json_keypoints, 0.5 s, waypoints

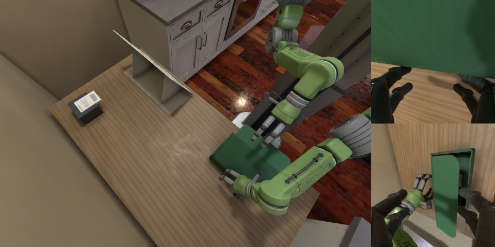R 413 -28 1058, 58 4 -82, -82 6 -57, 90, tips 18 -53 147, 18 53 147, -18 53 147, -18 -53 146. L 574 19 858, -1 -30 -95, 3 95 -30, 76, tips 18 46 147, 18 -46 147, -18 -46 147, -18 46 147. Base. Camera 766 -95 1625, -31 -27 -91, -70 72 2
{"right": {"points": [343.9, -33.6, 1156.1, 457.8, -31.9, 1089.5, 368.1, -24.9, 1026.7], "thumb": [18.4, -52.7, 147.1], "index": [18.4, 52.9, 147.1], "middle": [-18.4, 52.8, 146.6], "ring": [-18.4, -53.0, 146.3]}, "left": {"points": [575.6, 54.4, 972.9, 575.9, 64.8, 844.0, 573.1, -27.1, 872.6], "thumb": [18.1, 46.1, 146.6], "index": [18.4, -46.2, 147.2], "middle": [-18.4, -45.9, 146.6], "ring": [-18.4, 46.2, 146.7]}, "base": [0.0, 0.0, 0.000]}

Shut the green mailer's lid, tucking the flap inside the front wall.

{"right": {"points": [366.3, -33.6, 1133.0, 480.0, -32.0, 1066.3, 390.8, -24.9, 1003.7], "thumb": [18.4, -52.4, 146.5], "index": [18.4, 52.3, 146.4], "middle": [-18.4, 53.4, 146.5], "ring": [-18.4, -53.5, 146.2]}, "left": {"points": [575.7, 54.4, 972.5, 575.9, 65.1, 843.6, 573.1, -27.3, 872.3], "thumb": [18.4, 45.7, 146.6], "index": [18.4, -46.3, 146.2], "middle": [-18.4, -46.0, 146.5], "ring": [-18.4, 45.7, 146.8]}, "base": [0.1, -0.2, 0.000]}
